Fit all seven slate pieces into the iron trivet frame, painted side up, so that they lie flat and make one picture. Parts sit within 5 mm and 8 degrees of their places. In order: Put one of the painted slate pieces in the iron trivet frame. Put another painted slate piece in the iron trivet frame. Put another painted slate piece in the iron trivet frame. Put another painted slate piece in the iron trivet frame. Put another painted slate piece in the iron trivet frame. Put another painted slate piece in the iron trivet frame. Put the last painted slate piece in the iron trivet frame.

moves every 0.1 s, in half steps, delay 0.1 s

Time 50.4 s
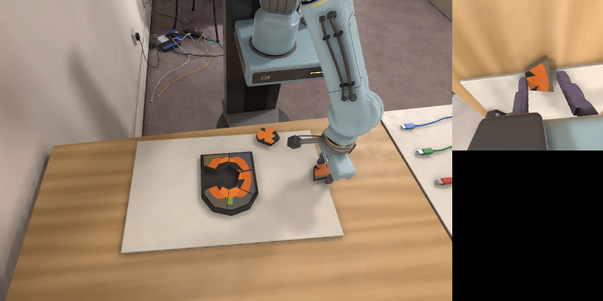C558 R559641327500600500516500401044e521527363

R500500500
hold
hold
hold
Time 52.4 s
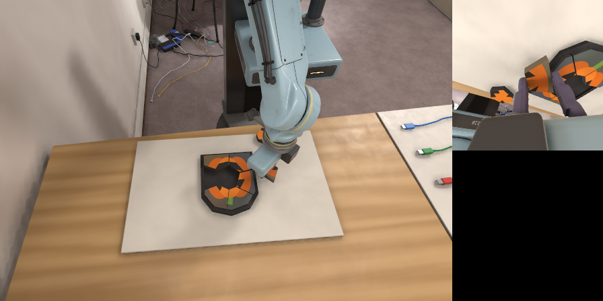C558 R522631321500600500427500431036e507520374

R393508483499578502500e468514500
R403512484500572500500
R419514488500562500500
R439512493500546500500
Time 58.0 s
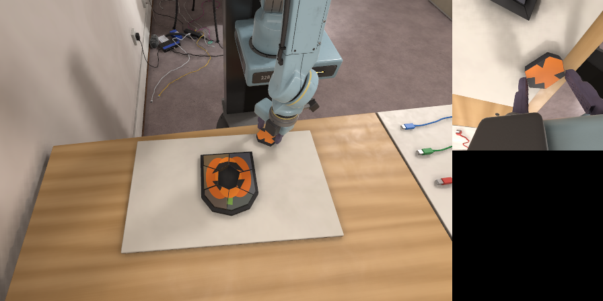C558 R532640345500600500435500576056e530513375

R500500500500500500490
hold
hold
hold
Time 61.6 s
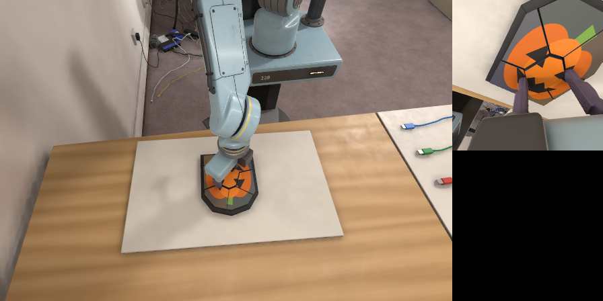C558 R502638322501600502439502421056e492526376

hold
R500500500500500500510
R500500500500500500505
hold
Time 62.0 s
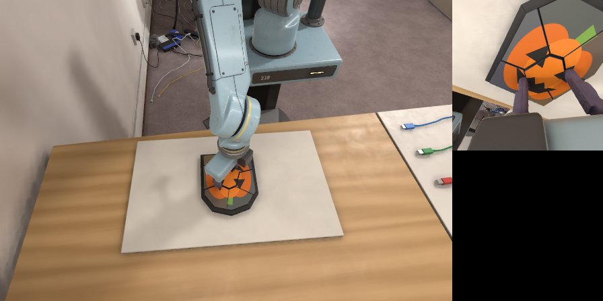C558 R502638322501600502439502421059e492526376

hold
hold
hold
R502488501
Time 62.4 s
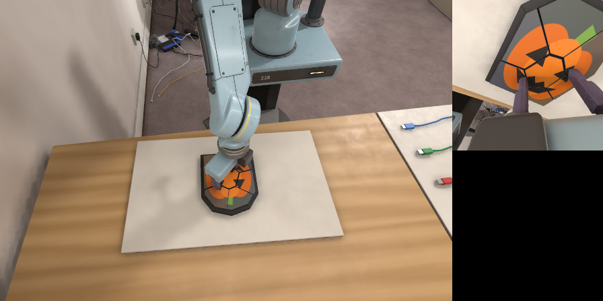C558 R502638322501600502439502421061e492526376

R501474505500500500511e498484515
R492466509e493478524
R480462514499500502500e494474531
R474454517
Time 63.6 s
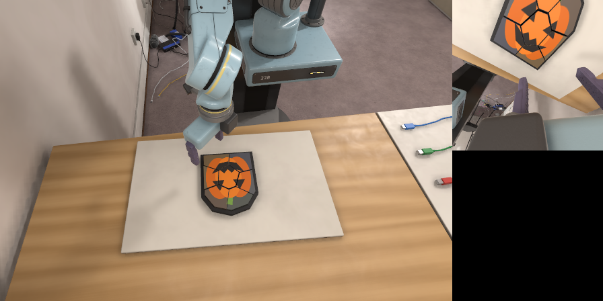C558 R493617330500600501439501420072e490513392

hold
hold
R500500500497500501500
hold
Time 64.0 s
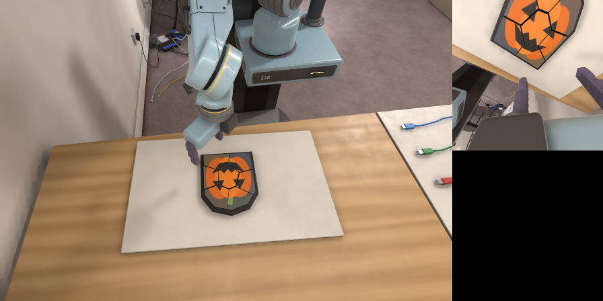C558 R493617330500600500439501420072e490513392

R499500502500500500500
hold
hold
hold
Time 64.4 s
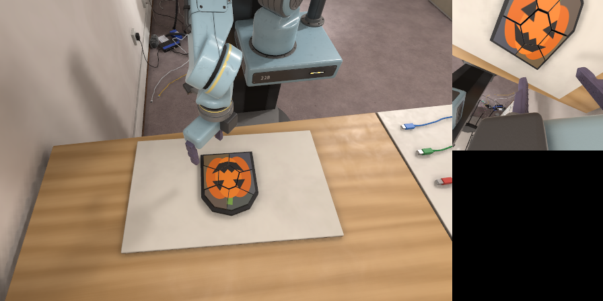C558 R493617330500600500439500420072e491513392

hold
hold
hold
hold
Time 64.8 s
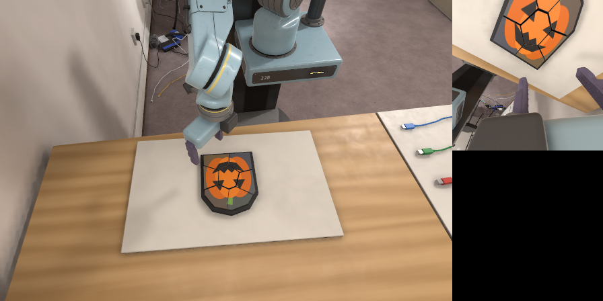C558 R493617330500600500439500420072e490513392

hold
hold
hold
hold
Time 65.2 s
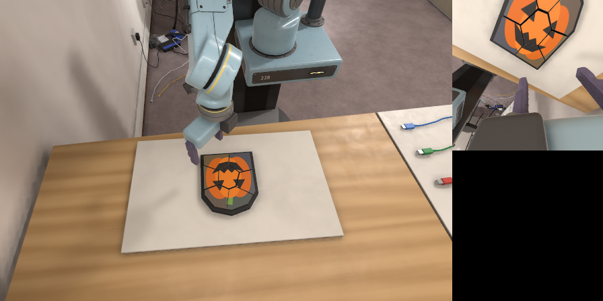C558 R493617330500600500439500420072e490513392

done
